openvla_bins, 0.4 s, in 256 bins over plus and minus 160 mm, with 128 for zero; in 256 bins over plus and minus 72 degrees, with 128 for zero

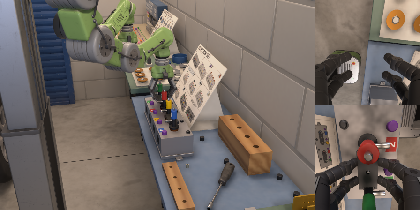R 21 -34 1453, 1 91 41, -98 9 -17, 30, tips 19 -22 146, 18 24 146, -18 23 146, -18 -22 146. L -143 -221 1695, 2 91 40, 96 -13 24, 56, tips 18 36 147, 18 -36 147, -18 -36 147, -18 36 147. Base. Camera 682, -2 -91 -41

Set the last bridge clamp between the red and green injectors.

128 133 130 128 128 128 30 128 128 128 128 128 128 128 128 128 128 128 128 128 128 128 128 128 128 112 128 128 128 128 128 128 128 128 128 128 128 128 128 128 128
